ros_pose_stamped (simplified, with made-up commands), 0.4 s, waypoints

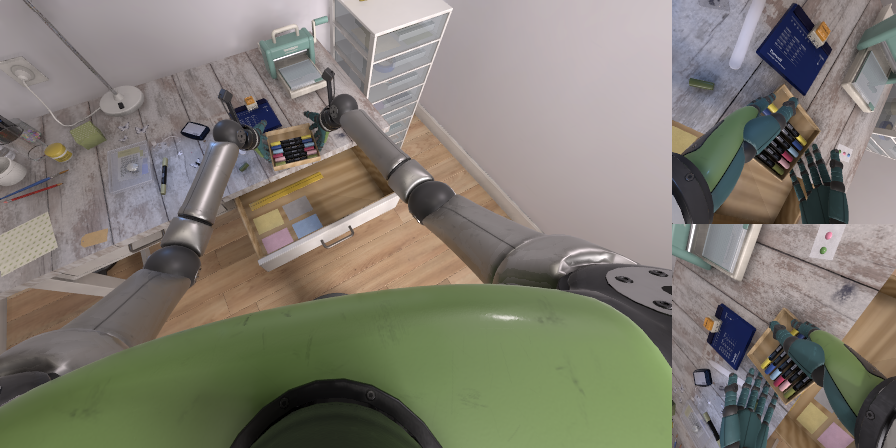R 698 21 844, 15 91 -38, 52 -40 -76, 46, tips 69 88 87, 34 140 101, 6 157 98, -22 148 93, -49 124 82. L 694 63 844, 36 -85 -38, -42 -51 75, 48, tips 68 -87 87, 34 -143 97, 6 -158 97, -21 -148 94, -49 -124 82. Camera 107 -10 1427, 39 -7 -92, -17 -99 0
right_pose: {position: {x: 0.6985, y: 0.0207, z: 0.8443}, orientation: {x: -0.809, y: -0.185, z: -0.209, w: 0.516}}
right_gripper: {position: 0.0456}
right_thumb: {thumb_x: 0.0688, thumb_y: 0.0878, thumb_z: 0.0866}
right_index: {index_x: 0.0336, index_y: 0.1400, index_z: 0.1008}
right_middle: {middle_x: 0.0061, middle_y: 0.1568, middle_z: 0.0981}
right_ring: {ring_x: -0.0220, ring_y: 0.1477, ring_z: 0.0935}
right_little: {little_x: -0.0489, little_y: 0.1239, little_z: 0.0819}
left_pose: {position: {x: 0.6937, y: 0.0631, z: 0.8439}, orientation: {x: 0.824, y: -0.090, z: 0.273, w: 0.488}}
left_gripper: {position: 0.0479}
left_thumb: {thumb_x: 0.0685, thumb_y: -0.0874, thumb_z: 0.0868}
left_index: {index_x: 0.0339, index_y: -0.1430, index_z: 0.0974}
left_middle: {middle_x: 0.0059, middle_y: -0.1576, middle_z: 0.0969}
left_ring: {ring_x: -0.0211, ring_y: -0.1480, ring_z: 0.0935}
left_little: {little_x: -0.0488, little_y: -0.1241, little_z: 0.0816}

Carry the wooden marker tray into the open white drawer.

right_pose: {position: {x: 0.6963, y: 0.0288, z: 0.8432}, orientation: {x: -0.802, y: -0.184, z: -0.209, w: 0.528}}
right_gripper: {position: 0.0449}
right_thumb: {thumb_x: 0.0684, thumb_y: 0.0873, thumb_z: 0.0868}
right_index: {index_x: 0.0336, index_y: 0.1410, index_z: 0.0998}
right_middle: {middle_x: 0.0051, middle_y: 0.1572, middle_z: 0.0975}
right_ring: {ring_x: -0.0226, ring_y: 0.1463, ring_z: 0.0948}
right_little: {little_x: -0.0488, little_y: 0.1241, little_z: 0.0814}
left_pose: {position: {x: 0.6942, y: 0.0565, z: 0.8429}, orientation: {x: 0.817, y: -0.089, z: 0.276, w: 0.499}}
left_gripper: {position: 0.0474}
left_index: {index_x: 0.0339, index_y: -0.1421, index_z: 0.0986}
left_middle: {middle_x: 0.0059, middle_y: -0.1568, middle_z: 0.0976}
left_ring: {ring_x: -0.0233, ring_y: -0.1473, ring_z: 0.0941}
left_little: {little_x: -0.0496, little_y: -0.1234, little_z: 0.0815}
